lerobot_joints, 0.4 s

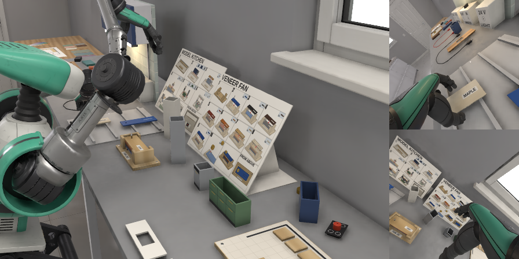R joints 149 8 -69 73 -89 113 -113, 428 49 405, 0 0 -100, 100 0 0, 96, tips 15 -12 123, 21 106 124, 4 106 125, -13 107 122, -28 104 102. L joints -38 73 64 121 48 -110 94, 378 549 35, 1 0 -100, -3 -100 0, 61, tips 16 -9 125, 24 -85 126, 6 -85 125, -10 -40 66, -21 -39 59. Torso joints 149. Base. Camera 16 -1181 685, 40 83 -38, 90 -44 -1
{"right_j1.pos": 149.0, "right_j2.pos": 7.6, "right_j3.pos": -69.4, "right_j4.pos": 73.1, "right_j5.pos": -88.9, "right_j6.pos": 112.8, "right_j7.pos": -113.0, "right_grip.pos": 100, "right_thumb_x.pos": 14.9, "right_thumb_y.pos": -12.0, "right_thumb_z.pos": 123.1, "right_index_x.pos": 21.1, "right_index_y.pos": 105.6, "right_index_z.pos": 124.2, "right_middle_x.pos": 3.9, "right_middle_y.pos": 106.3, "right_middle_z.pos": 125.3, "right_ring_x.pos": -12.6, "right_ring_y.pos": 106.7, "right_ring_z.pos": 121.6, "right_little_x.pos": -28.2, "right_little_y.pos": 104.4, "right_little_z.pos": 102.2, "left_j1.pos": -38.0, "left_j2.pos": 73.4, "left_j3.pos": 64.0, "left_j4.pos": 121.4, "left_j5.pos": 48.4, "left_j6.pos": -109.6, "left_j7.pos": 94.1, "left_grip.pos": 63, "left_thumb_x.pos": 15.5, "left_thumb_y.pos": -9.1, "left_thumb_z.pos": 124.6, "left_index_x.pos": 23.8, "left_index_y.pos": -84.9, "left_index_z.pos": 125.6, "left_middle_x.pos": 6.4, "left_middle_y.pos": -84.8, "left_middle_z.pos": 125.2, "left_ring_x.pos": -10.1, "left_ring_y.pos": -39.9, "left_ring_z.pos": 66.2, "left_little_x.pos": -21.1, "left_little_y.pos": -38.8, "left_little_z.pos": 59.3, "t1.pos": 148.6, "forward.pos": 0.0, "left.pos": 0.0, "turn_left.pos": 0.0}

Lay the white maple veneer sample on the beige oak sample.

{"right_j1.pos": 149.0, "right_j2.pos": 7.6, "right_j3.pos": -69.4, "right_j4.pos": 73.1, "right_j5.pos": -88.9, "right_j6.pos": 112.8, "right_j7.pos": -113.0, "right_grip.pos": 100, "right_thumb_x.pos": 14.9, "right_thumb_y.pos": -12.0, "right_thumb_z.pos": 123.1, "right_index_x.pos": 21.1, "right_index_y.pos": 105.6, "right_index_z.pos": 124.3, "right_middle_x.pos": 3.9, "right_middle_y.pos": 106.3, "right_middle_z.pos": 125.3, "right_ring_x.pos": -12.6, "right_ring_y.pos": 106.7, "right_ring_z.pos": 121.6, "right_little_x.pos": -28.2, "right_little_y.pos": 104.3, "right_little_z.pos": 102.2, "left_j1.pos": -38.8, "left_j2.pos": 72.8, "left_j3.pos": 62.1, "left_j4.pos": 121.3, "left_j5.pos": 47.0, "left_j6.pos": -107.8, "left_j7.pos": 94.9, "left_grip.pos": 63, "left_thumb_x.pos": 15.5, "left_thumb_y.pos": -8.6, "left_thumb_z.pos": 124.6, "left_index_x.pos": 23.8, "left_index_y.pos": -85.1, "left_index_z.pos": 125.6, "left_middle_x.pos": 6.4, "left_middle_y.pos": -85.1, "left_middle_z.pos": 125.3, "left_ring_x.pos": -10.2, "left_ring_y.pos": -39.8, "left_ring_z.pos": 66.1, "left_little_x.pos": -21.0, "left_little_y.pos": -38.9, "left_little_z.pos": 59.0, "t1.pos": 148.7, "forward.pos": 0.1, "left.pos": 0.0, "turn_left.pos": 0.0}
